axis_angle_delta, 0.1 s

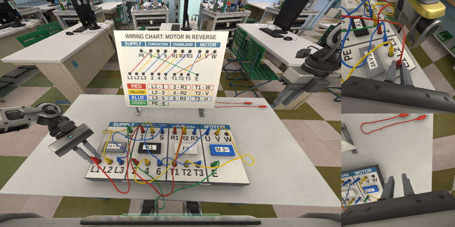R 411 -400 215, 0 0 -100, 0 -100 0, 21. L 258 278 78, -46 -59 -66, -79 62 0, 12. Base. Head 0 50. Camera 116 -1 501, 64 0 -77, 0 -100 0

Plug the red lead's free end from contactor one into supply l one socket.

right position: 0.1 0.0 0.0; rotation: -0.47 0.88 -0.08 0.1
left position: 0.0 0.0 -1.4; rotation: 0.72 -0.64 0.25 1.0; gripper: 0.6
base: 0.0 0.0 0.0
head: -0.1 -0.1
